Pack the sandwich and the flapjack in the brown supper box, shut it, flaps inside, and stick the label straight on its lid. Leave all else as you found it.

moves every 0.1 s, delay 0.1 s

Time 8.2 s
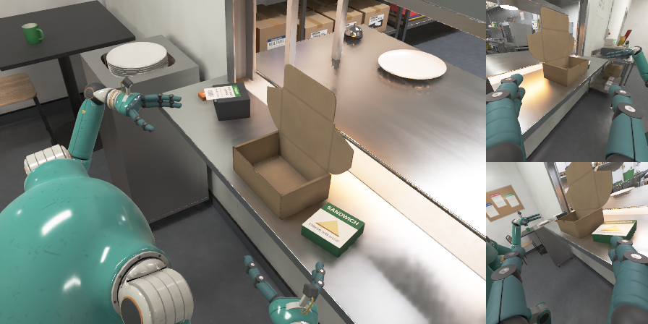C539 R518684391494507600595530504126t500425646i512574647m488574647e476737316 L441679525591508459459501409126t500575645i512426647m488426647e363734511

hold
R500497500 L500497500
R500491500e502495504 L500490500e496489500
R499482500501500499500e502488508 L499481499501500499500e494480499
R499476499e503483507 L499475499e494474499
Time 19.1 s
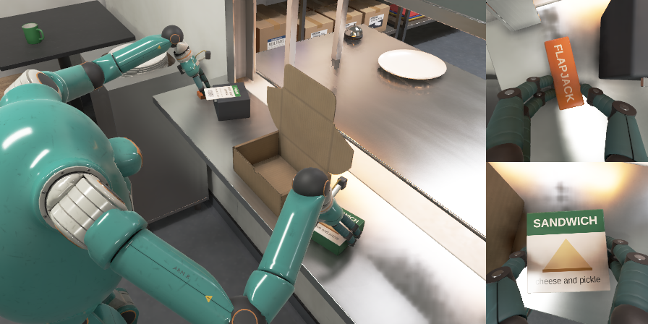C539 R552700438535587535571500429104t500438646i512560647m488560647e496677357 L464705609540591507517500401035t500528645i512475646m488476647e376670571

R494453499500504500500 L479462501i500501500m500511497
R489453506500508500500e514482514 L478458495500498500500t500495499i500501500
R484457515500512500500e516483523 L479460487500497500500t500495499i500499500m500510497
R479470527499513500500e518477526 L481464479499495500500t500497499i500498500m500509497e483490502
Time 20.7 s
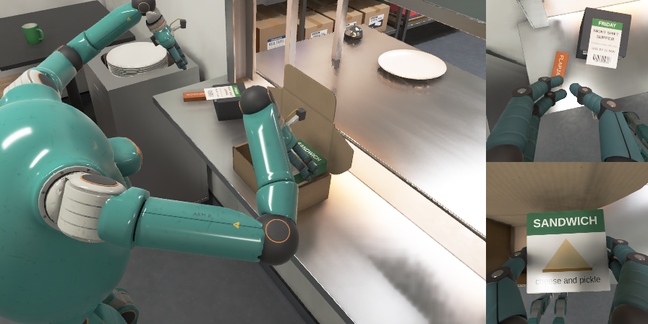C539 R531677469543587526552500414104t500438646i512560647m488560647e511657385 L448675597539591511528500404002t500511645i512488647m488494647e363659574

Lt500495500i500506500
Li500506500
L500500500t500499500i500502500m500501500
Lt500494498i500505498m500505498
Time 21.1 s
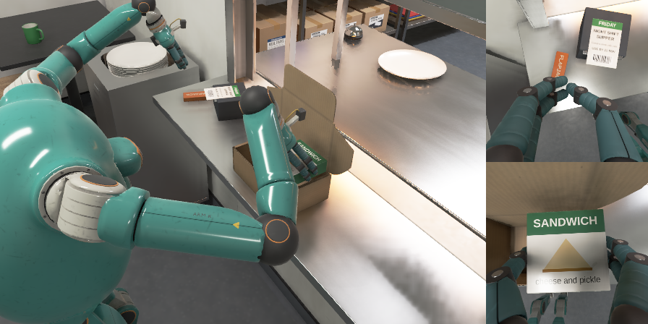C539 R531677469543587526552500414104t500438646i512560647m488560647e511657385 L448675597539591511527500404000t500507645i512494647m488496647e363659574

Lt500490495i500508496m500509496
Lt500488494i500509496m500510496
R496500506e501494504 L500502501500501500500t500498497i500500498m500500498
R492501512e502489509 L501505503t500517501i500484501m500484501
R488501520500501500500e502492519 L501509505500502501500t500525502i500470502m500471501
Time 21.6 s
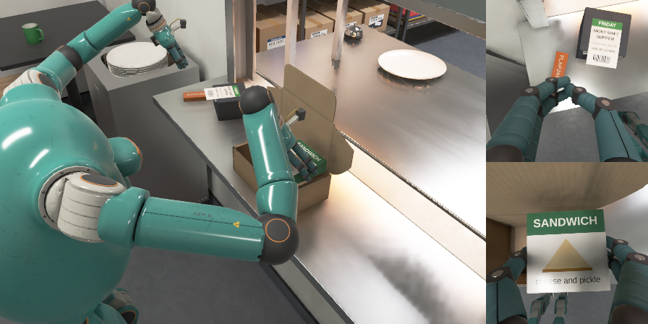C539 R530677471543586526552500414104t500438646i512560647m488560647e511655387 L448675597539591511527500404000t500505644i512496645m488497646e363659574

R485503526 L501512506500504501500t500529502i500472502
R483506529500501500500 L502513508500504501500t500520500i500480500m500479500
R484510528 L502515509500504501500t500511500
R490521519 L503517509500505501500
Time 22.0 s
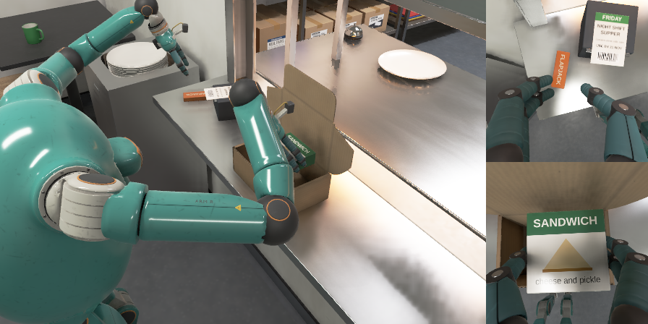C539 R523679482543587525551500414104t500438646i512560647m488560647e511655400 L449681600538592509522500402049t500534645i512467647m488468647e364661574

R497531508 L503519509500506501500m500497500
R503536502 L504518508500505500500t500501500
R505535502 L504518508500504500500
R504531503 L505519507500503501500
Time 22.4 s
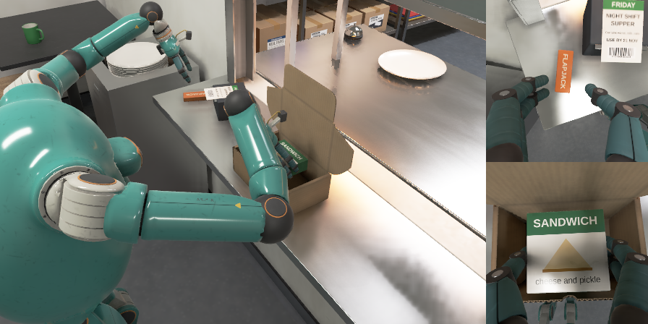C539 R523693486543587525550500414104t500438646i512560647m488560647e510663400 L451689603538592505514500401055t500537646i512464646m488464647e366663573

R503525503 L506520505500502501500
R503519502 L507519503
R502513500 L507519502500501500500
R501506500 L507518501
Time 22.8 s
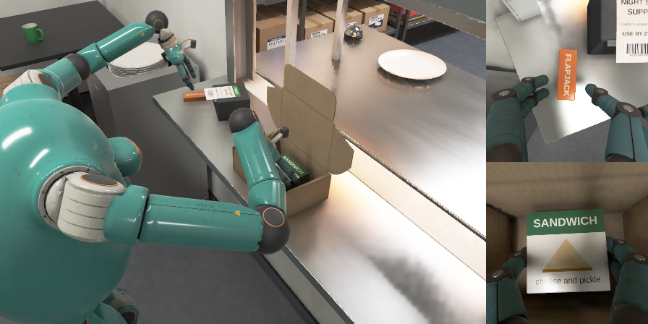C539 R524704487543587525550500414104t500438646i512560647m488560647e508667399 L453697605537593504511500401056t500537646i512464646m488464647e368667572

L506516501
L505514501e505510497
L505512500
R500499500500501500500 L504510500
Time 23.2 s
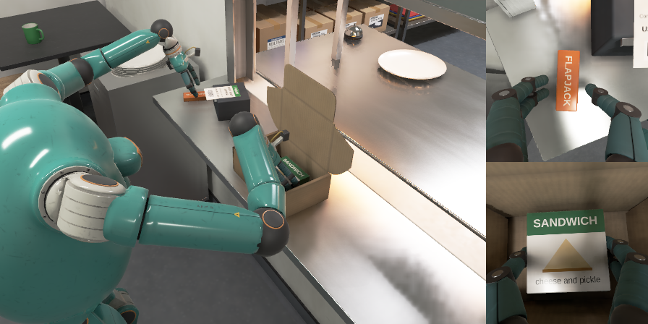C539 R525705487543587525551500414104t500438646i512560647m488560647e508667399 L456704606537593503510500401056t500537646i512464646m488464647e371670571

R500499500 L503508501
L503508501
L503506500
L502503500
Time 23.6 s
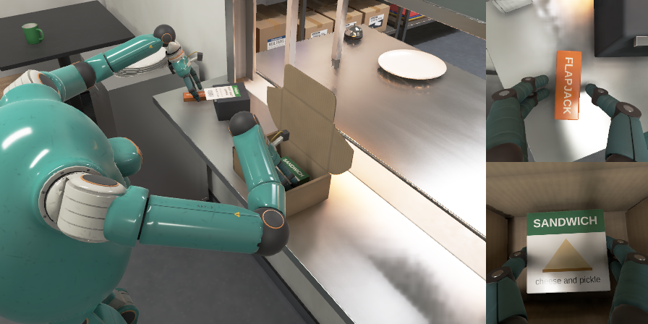C539 R525704487543587525550500413104t500438646i512560647m488560647e508667399 L458708606537593503510500401056t500537646i512464646m488464647e372671571

hold
hold
Rt500507501i500494501m500494501 Lt500495500i500505500m500505500
Rt500501500i500499500m500499500
R500500500t500499500i500501500m500501500 Lt500495500
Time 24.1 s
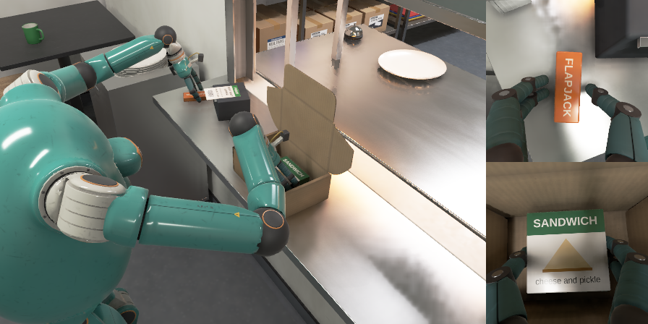C539 R525705487543587525550500413105t500438646i512560647m488560647e508667399 L458708606537593504510500401052t500535646i512466646m488465647e372671571

Rt500498500i500503500m500503500 Lt500495500i500505500m500505500
Rt500497500i500504500m500504500 Lt500494500i500505500m500505500
Rt500494500i500507500m500507500 Lt500494500i500505500m500505500
Rt500494500 Lt500494500i500505500m500505500
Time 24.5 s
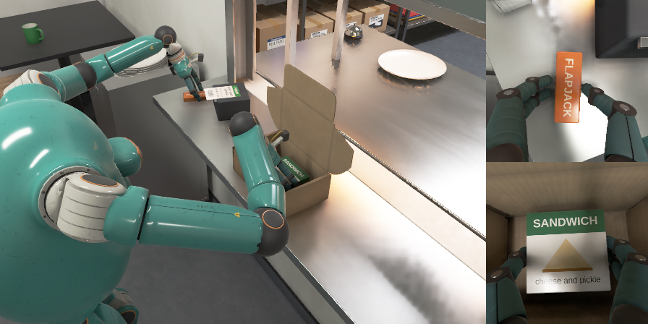C539 R525705487543587525550500413112t500434645i512564647m488564647e508667399 L458708606537593504510500401041t500529646i512472646m488469647e372671571

Rt500496500 Lt500499500i500505500m500505500
Li500499500m500505500
Lm500505500
Li500499500m500505500
Lt500493498i500505499m500504499
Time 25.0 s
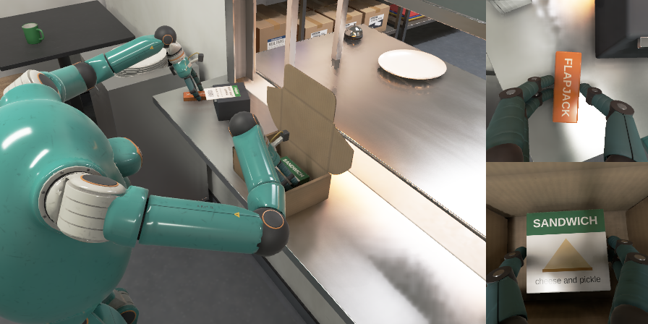C539 R524705487543587525550500413122t500429645i512569646m488569646e508667399 L458708606537593504510500401038t500528646i512472647m488473647e372671571

Lt500487496i500510498m500508498
Lt500482495i500513497m500512497
R498495499 L499496499t500484495m500512497
R495485497 L497486498i500513497
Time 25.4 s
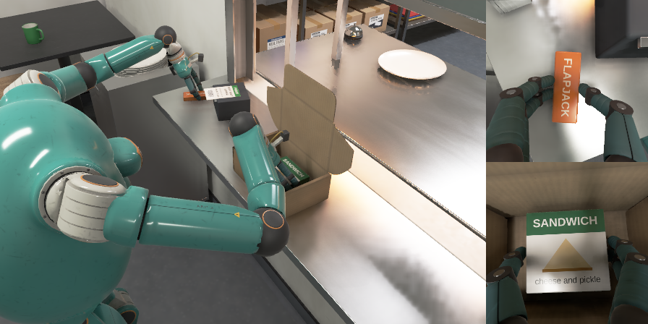C539 R524704487543587525550500413122t500429645i512569646m488569646e508667399 L458708606537593504510500401035t500525645i512473647m488473647e372671571

R492473495 L496472497500499499500t500490497i500510498m500509498
R490463491 L493462494500498500500
R490457486 L492457490500496500500t500488496i500511497m500510497
R493455482e507469490 L493454486500495500500t500486496i500512497m500511497e497484504
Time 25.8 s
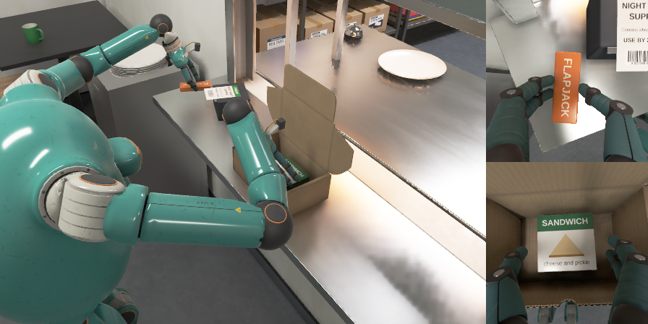C539 R520689483544586525550500413122t500429645i512569646m488569646e510659398 L455693603537593505514500401035t500525645i512473647m488473646e369665573

R497459477e507461482 L499458477499494500500t500485495i500513496m500513496
R504464471e505461472 L509469466499494500500m500512497
R512471465 L518482458500495501500
R519480462 L525492455500495501500e519493501
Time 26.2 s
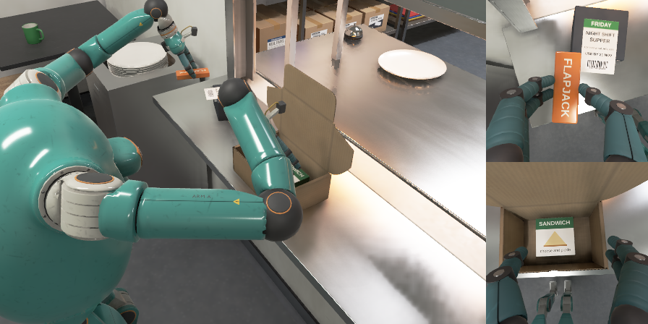C539 R521672471544586525550500413122t500429645i512569646m488569646e512645386 L458679590536593509522500403034t500525645i512474646m488474646e373661574

R524488460 L527497455499495500500e522494500
R526490459 L527499455499496500500e524495498
R526491459 L527500455499496500500e527493497
R527491459 L527498455500496500500e530490497
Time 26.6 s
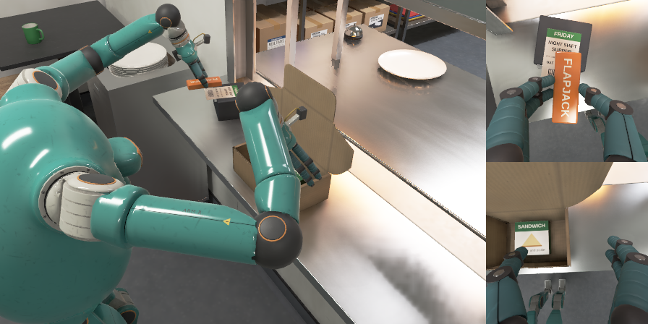C539 R532667452544586525550500413122t500429645i512569646m488569646e508640366 L470678570536593511529500404034t500525645i512474646m488474646e384658573

R526493460 L527500454500496500500e533491495
R526491461 L527499454499496500500e536494492
R523491464e485493471 L527498454499496500500e537489490
R517495472 L527500455500495500500e538489487
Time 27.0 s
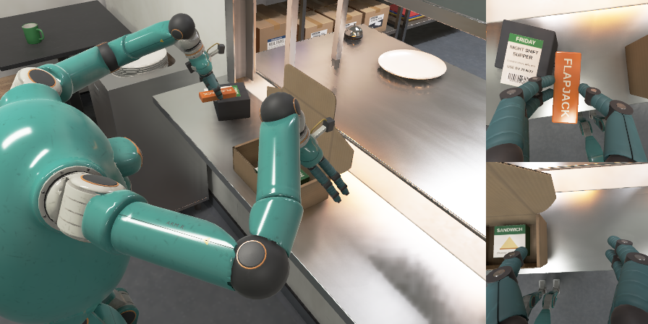C539 R543664435543587525550500413122t500429645i512569646m488569646e501636351 L481678549534593513535500406034t500525645i512474646m488474646e399654570

R512496482 L527499455500495499500e538485485
R506497492 L527499455499496500500e538485482
L527500455499496500500e538483480
L527499455500496500500e538485476
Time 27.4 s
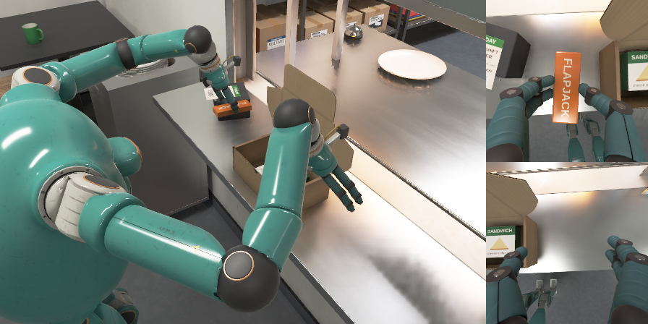C539 R546663430543587525550500413122t500429645i512569646m488569646e498635348 L493677529534593516542500409034t500525645i512474646m488474646e416647561

L527500455500496500500
L528501455500496500500
L529503456500497499500
L529504456500498499500
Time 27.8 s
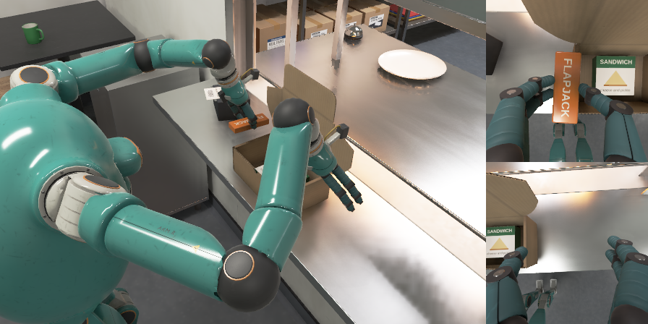C539 R546663430543587525550500413122t500429645i512569646m488569646e499635348 L505678509533593518547500412034t500525645i512474646m488474646e433644547

L529506457500498500500
L529507457499498500500
L526506462500498499500
L521505470
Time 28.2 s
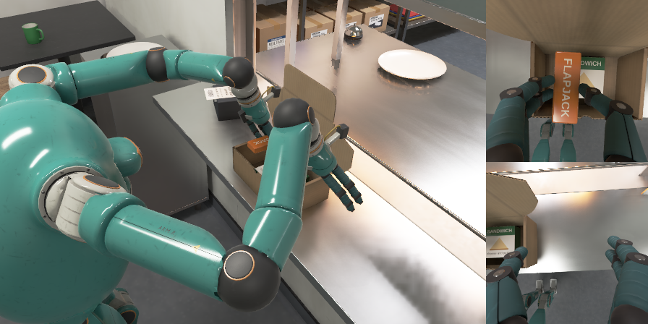C539 R546663430543587525550500413122t500429645i512569646m488569646e499635348 L517681491532593519550501414034t500525645i512474646m488474646e444642528

L514503480500499499500
hold
L501500499
hold
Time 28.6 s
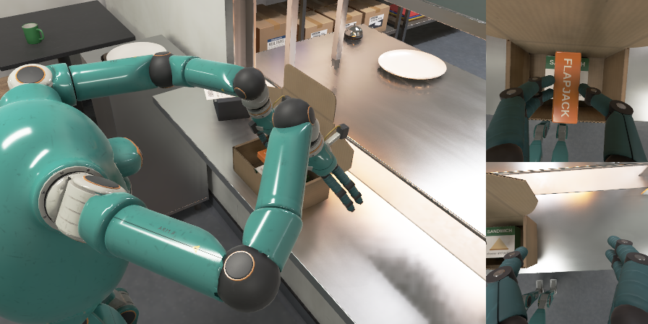C539 R546663430543587525550500413122t500429645i512569646m488569646e499635348 L521682485532593519551500414034t500525645i512474646m488474646e447642522

hold
hold
Rt500509500i500492500m500492500 L501510501500501500500
Rt500513500i500488500m500488500 L502521502
Rt500512500i500488500m500488500 L505528503
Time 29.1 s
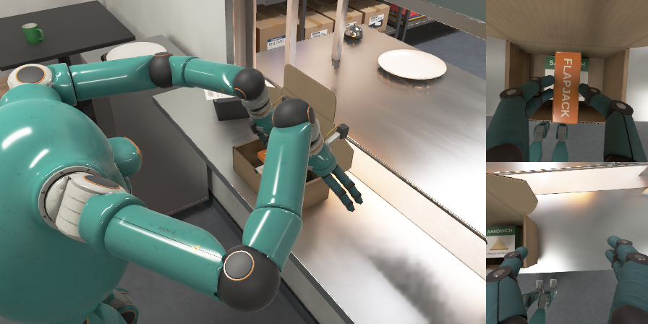C539 R546663430544586525550500413113t500434646i512565647m488565647e499635348 L521685486532593519550500414034t500525645i512474646m488474646e447644523

Rt500508500i500488500m500488500 L507529504e499519498
Rt500505500i500488500m500488500 L506525504
Rt500504500i500488500m500488500 L504518502
Rt500505500i500488500m500488500 L501508501
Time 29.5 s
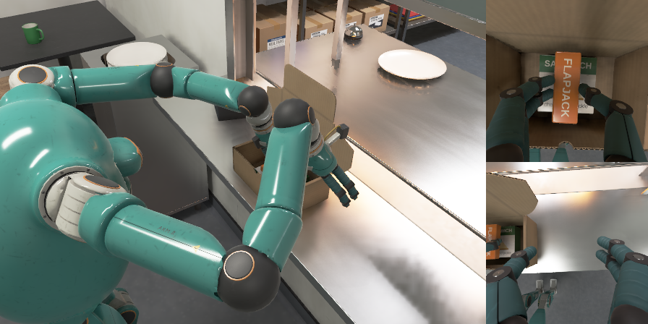C539 R546663430543587525550500413087t500445646i512550647m488550647e499635348 L524696487532593519550500414034t500525645i512474646m488474646e446650522

Rt500507500i500488500m500488500
Rt500509500i500488500m500488500 L500500500
Rt500510500i500495500m500495500
Rt500509500i500495500m500495500
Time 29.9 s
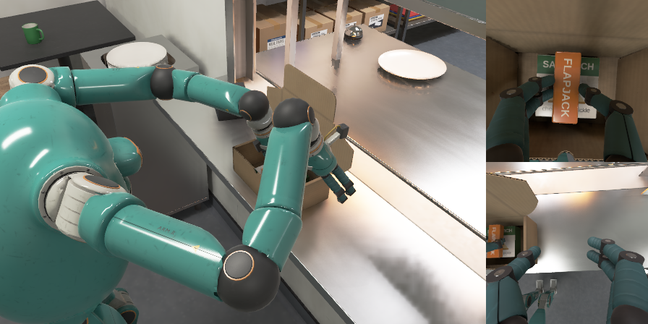C539 R546662430544586525550500413065t500453646i512536647m488536647e499635348 L524698487532593519550500414034t500525645i512474646m488474646e446651522

Rt500509500i500497500m500497500
Rt500501500i500498500m500498500
Rt500505499i500494499m500494499
Rt500504500i500499500m500499500
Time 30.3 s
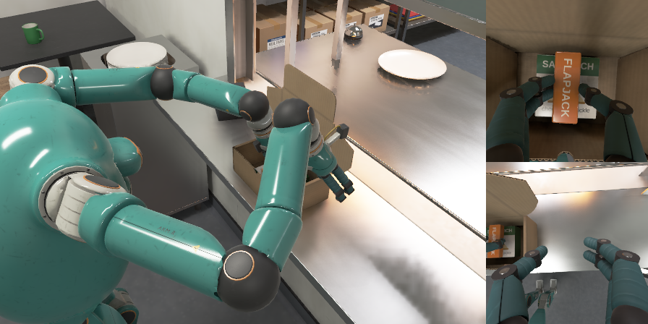C539 R546663430543587525550500413055t500461646i512533647m488533647e499635348 L524698487532593519550500414034t500525645i512474646m488474646e446651522

Rt500505500
Ri500499500m500499500 Lt500493498i500507498m500506498
Rt500507499i500495499m500495499 Lt500499500i500501500m500501500
Rt500501500i500501500m500501500 Lt500501500i500498500m500498500
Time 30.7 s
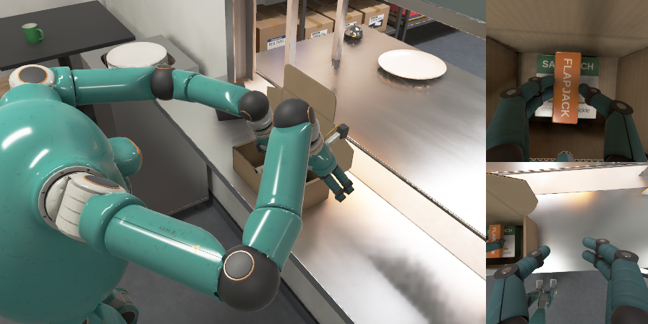C539 R546663430543587525550500413048t500466645i512531646m488531646e499635348 L524698487532593519550500414035t500526645i512474646m488473646e446651522

Lt500502500i500497500m500497500
Lt500503500i500496500m500496500
Lt500506500i500496500m500496500
Lt500505500m500498500
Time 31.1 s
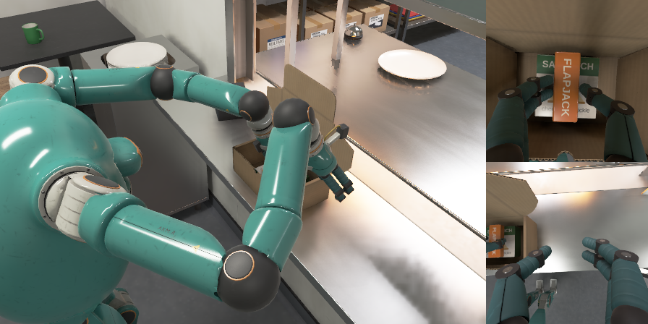C539 R546663430543586525550500413047t500467645i512532646m488532646e499635348 L524698487532593519550500414042t500529646i512470647m488470646e446651522

Lm500499500
hold
hold
R500499501500498500500 L498494499
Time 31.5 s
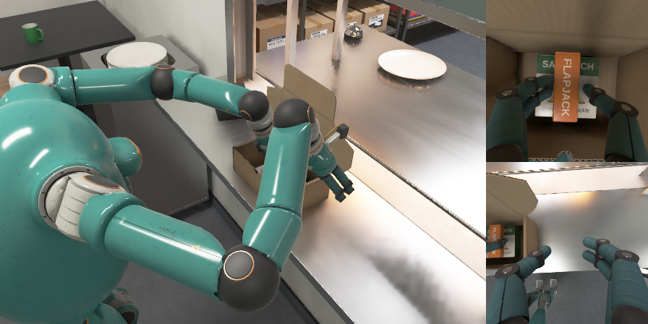C539 R546663430543587525550500413048t500467645i512532646m488532646e499635348 L524698487532593519550500414048t500533646i512468647m488469646e446651522

R499498503499495499500 L494482497
R498496505499491499500 L488469496
R498495507499488498500 L481460496
R499494508499486498500 L475457502500502500500
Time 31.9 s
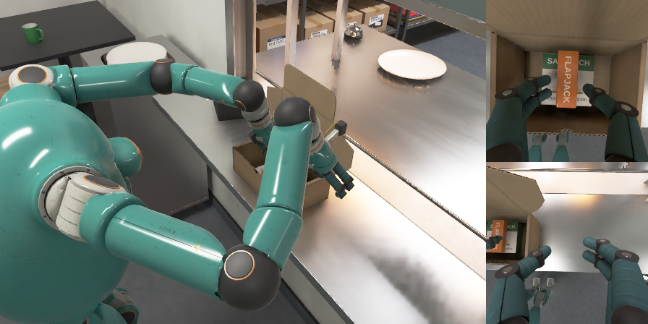C539 R545661432542586529560498420048t500467645i512532646m488532646e499635348 L519685486533593519550500414048t500533646i512468647m488469646e446645525

R498494508499485498500 L472459511501506500500e488477526
R498494508499485498500 L474466520502511500500e483476532
R499493509499485498500 L480475526502515499500
R499494509498485498500 L485482528502517499500
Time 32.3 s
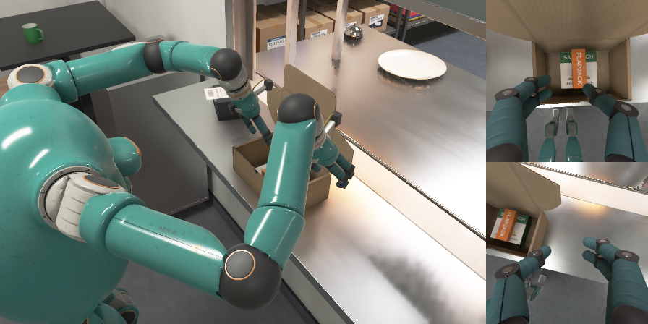C539 R545658436537586536577494436048t500467645i512532646m488532646e499635349 L508670493537592516536501407048t500533646i512468647m488469646e439636538

R500494509498485498500 L487485529503518499500
R501494509499485498500 L488485529503518499500
R501494509499485498500 L488485529503518499500
R502494509499484497500 L488484529503518499500
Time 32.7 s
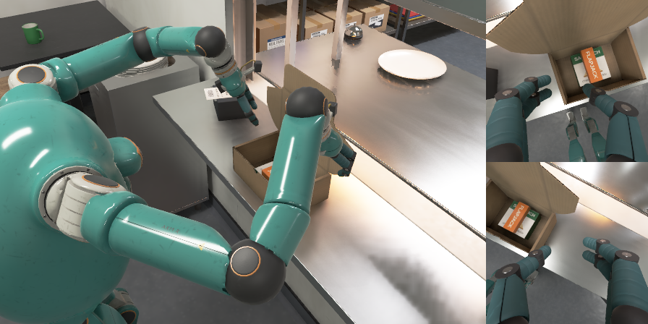C539 R545656440531585542589490456048t500467645i512532646m488532646e501636352 L503663506542590509510505401048t500533646i512468647m488469646e428635551

R503494509499485497500 L488485529503518499500
R504495509499485498500 L489486528503518498500
R505495509498485498500 L492487526503518498500
R506496509498485498500 L497488523503518499500
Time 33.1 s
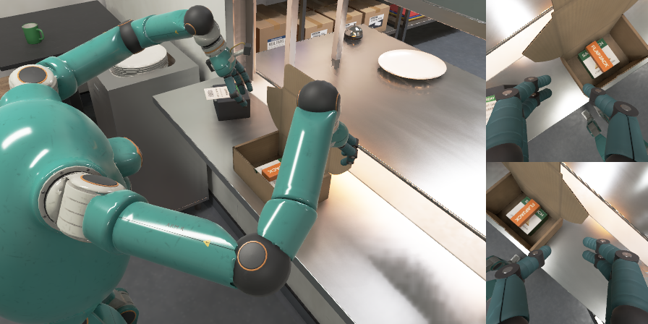C539 R546653444523585546596486478048t500467645i512532646m488532646e504637357 L499657518546589500482510402048t500533646i512468647m488469646e417634560

R507496509499485498500 L502490521503518499500
R508496510499485498500 L507492518503519498500
R510495510499485497500 L510493516503519498500
R512496510498485497500 L513494514503518498500
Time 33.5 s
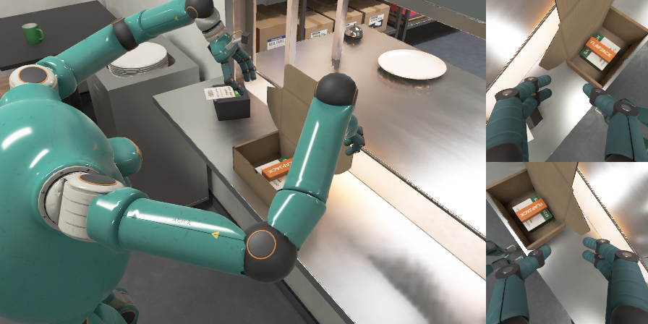C539 R550651449515586549598482501048t500467645i512532646m488532646e507638364 L501653526547588491456514411048t500533646i512468647m488469646e414634563

R514497510498485498500 L516495512503518498500
R515497510499485498500 L518496511503518498500
R515497510499486498500 L518496510503518498500
R513498509499488498500 L516496509503516498500
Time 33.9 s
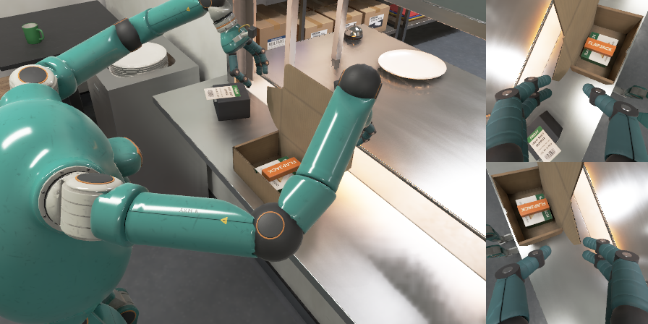C539 R556650453506587549595480524048t500467645i512532646m488532646e510637375 L509651531545587481434519427048t500533646i512468647m488469646e418633560

R509498507499491498500 L513498507503512498500
R506498504499494498500 L509499505502508499500
hold
hold
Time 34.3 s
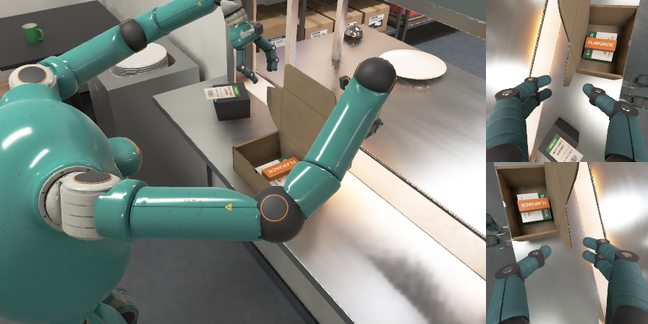C539 R559649455503587549592478533048t500467645i512532646m488532646e511635380 L513651533543587478425521437048t500533646i512468647m488469646e421632558

hold
R502503502500499500500t500505500i500495500m500495500 L502503500t500495500i500505500m500505500
R504507503 L504506500500501500500
R504510505500498500500t500505500i500495500m500495500 L506510500500502500500t500495500i500505500
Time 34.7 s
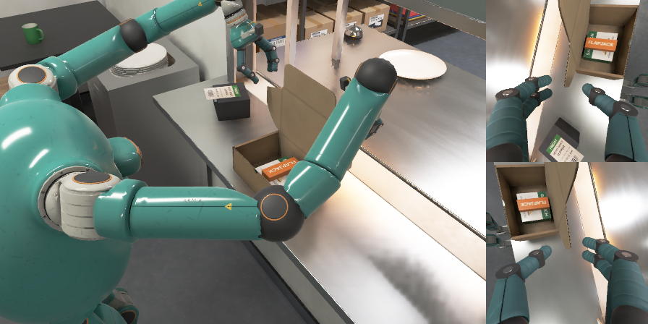C539 R559651456503587549591478534042t500470645i512529647m488529647e511636381 L513652533543587478425521438041t500530646i512471647m488472646e422633557

R504511506500498500500t500505500i500495500m500495500 L508511499500502500500t500495500i500505500m500505500
R503511507t500505500i500495500m500495500 L507511498t500495500i500505500m500505500
R501511506t500505500i500495500m500495500 L506510498t500495500i500505500
R500510506t500505500i500495500m500495500 L505510498t500495500i500505500m500505500
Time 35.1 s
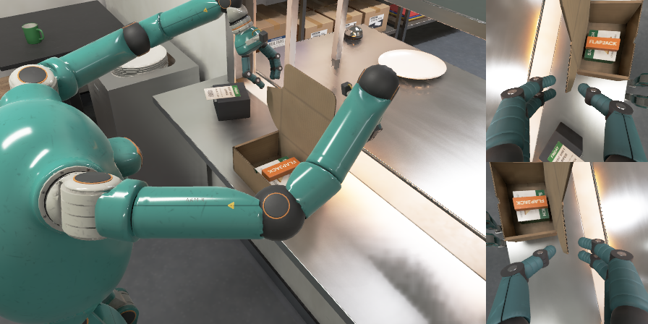C539 R561656458502587549591478536030t500476645i512523646m488523646e512638383 L516657532543587477424521439030t500524646i512477647m488477646e423635556

R500509506t500505500i500495500m500495500 L505510498t500495500i500505500m500504500
R500510505t500505500i500495500m500495500 L505510498t500495500i500505500m500504500
R500510505t500505500i500495500m500495500 L505510498t500495500i500505500m500504500
R500509505t500505500i500495500m500495500 L504508497t500495500i500505500m500504500
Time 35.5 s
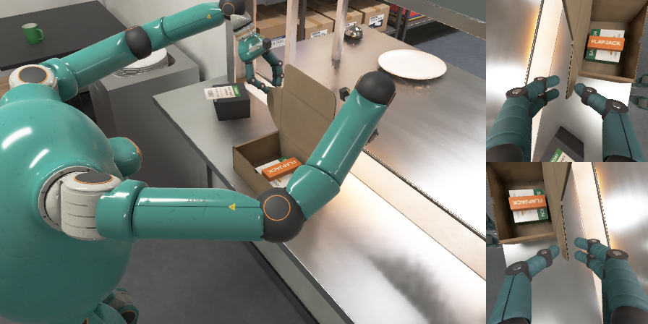C539 R561660461502587549591478536019t500482645i512518646m488518646e512640384 L519661531543587477424521439019t500518646i512482647m488481646e425637555

R500507504t500505500i500495500m500495500 L503506498t500495500i500505500m500504500
Rt500505500i500495500m500495500 L502504499t500495500i500505500m500504500
Rt500505500i500495500m500495500 Lt500495500i500505500m500504500
Rt500505500i500495500m500495500 Lt500495500i500505500m500504500
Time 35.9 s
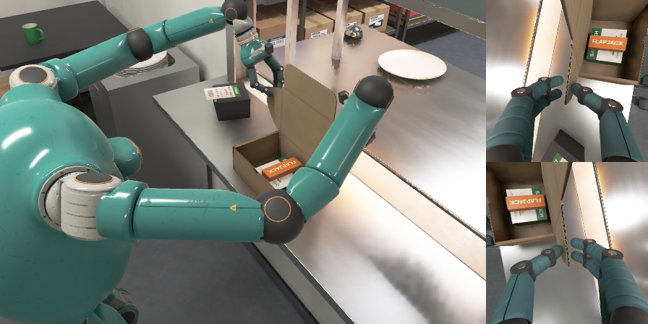C539 R561662462502587549591478536007t500487645i512512647m488512647e512641384 L519663530543587477424521439008t500513646i512488647m488486646e425638555

Rt500505500i500495500m500495500 Lt500495500i500505500m500505500
Rt500505500i500495500m500495500 Lt500494500i500505500m500505500
R500500500t500501500i500495500m500495500 Lt500499500i500505500m500505500
R499500500500504501500t500503498i500498499m500497499 L499499499500497500500i500501499m500505500
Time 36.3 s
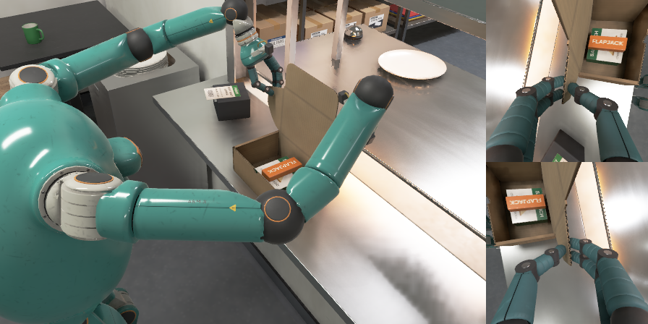C539 R561662462502587549591478536001t500491646i512508647m488509647e512641384 L519663530543587477424521439001t500509646i512492647m488490647e425638555

R497500499500508502500t500508496i500495497m500494497 L498500498499493501500t500494497i500504498m500503499
R495501498499513502500t500514493i500493496m500491495 L496500497498489502500t500488494i500507496m500505497
R493500498499516502500i500492496 L495500496498485502500t500484493i500510496m500508496
R492500498499518503500m500489495 L495500495498484502500m500510495
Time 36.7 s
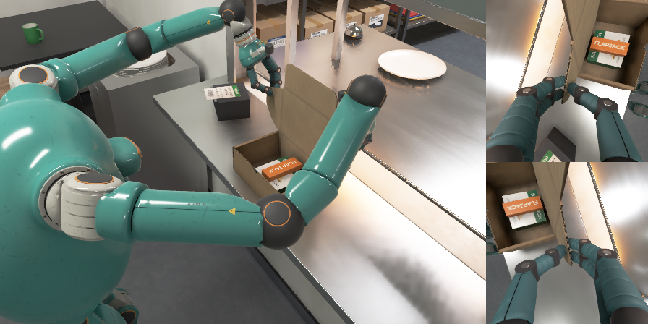C539 R559662461508588547596481519000t500492645i512507646m488509647e512642380 L518663529544588482434518427000t500508645i512493646m488490647e424638556

R493500498499518503500 L495499495498484502500t500487494
R492500499500518503500 L496499495498484502500
R491500499500518503500 L496499494498484501500m500512495
R491500499500518504500 L496500492497484501500
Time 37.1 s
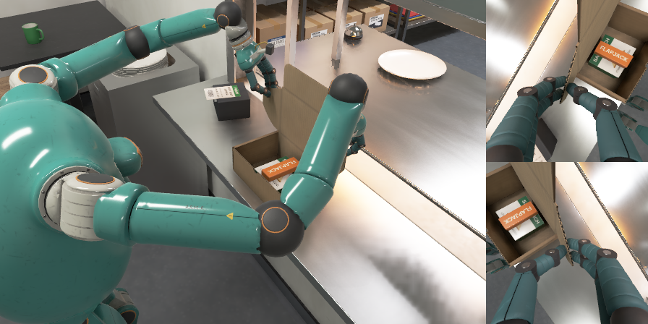C539 R556662460517589543599485492000t500492645i512506646m488509647e511641376 L516663528545589491454515413000t500507645i512494646m488489647e423637556

R490500500500518504500 L496500492497484501500
R490500502501518504500 L496500491497484502500
R490500502501518504500 L497500490496484501500
R489500503502518504500i500494498m500487494 L498500490496484501500
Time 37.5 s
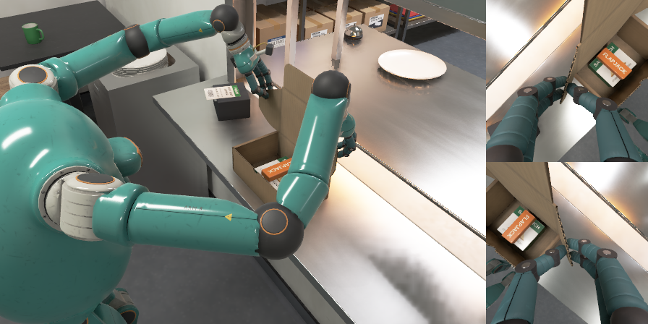C539 R552662460523589539593491465000t500492645i512506646m488509647e511641375 L514663525545589498476510403000t500507645i512494646m488489647e424636556

R489500504502518503500 L498500490496484501500
R489501504503518502500 L498500489497484500500
R489501505503517502500 L499501488497484499500e506503495
R489502505504517501500 L499501488497484498500
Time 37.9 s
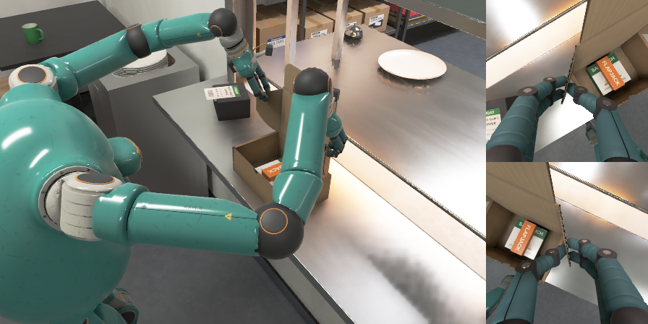C539 R547662462530589535581496441000t500492645i512507646m488508646e511640375 L513663521545589505501506400000t500507645i512493647m488490647e426635554

R488503505504518500500 L499502488497484498500
R488504504505518498500 L499502488498484497500
R487505504505517496500 L499503487498485496500
R486507503506515495500i500492497m500490496 L499503487499485495500
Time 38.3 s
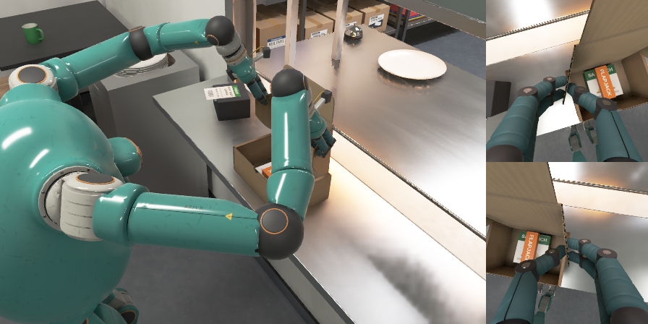C539 R542663463542585532562499422000t500492645i512507646m488508646e511641375 L512664516547587514525501403000t500507645i512493647m488490646e428636551

R485509502508513494500 L499503487501485495500
R485513498512509493500 L498504486501486493500
R484516495514504492500 L496506486501487491500
R486518492514498492500 L492510486502490489500
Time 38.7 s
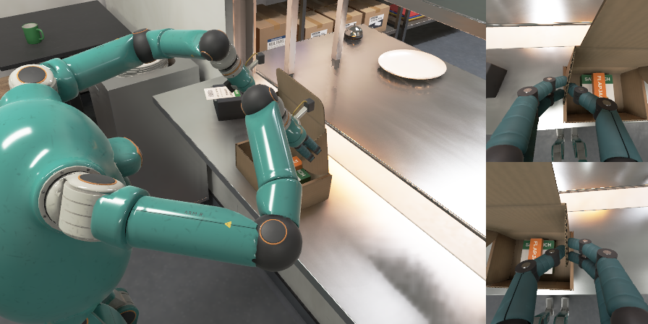C539 R536666463556573539551507414000t500492645i512507646m488507645e509646369 L511666511552582525546499411000t500507645i512494646m488490647e431637549

R489520491514493493500 L489513487502494487500
R491520490512490493500 L484519489500501487500
R493519490509488493500 L481523492500507489500
R495516493506489494500 L484520496500509494500
